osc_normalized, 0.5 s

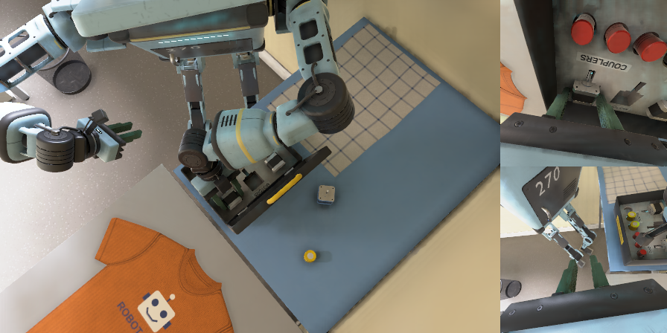R 332 -189 985, -49 49 -72, 70 71 1, 25. L 496 35 854, 37 26 -89, -59 81 0, 50. Base. Camera 751 135 1829, -33 -4 -94, 8 99 -7

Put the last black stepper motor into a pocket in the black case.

[0.000, 0.000, 0.000, 0.000, 0.000, 0.000, 0.55, -0.102, 0.195, 0.295, -0.086, 0.104, 0.065, 0.10, 0.000, 0.000, 0.000]
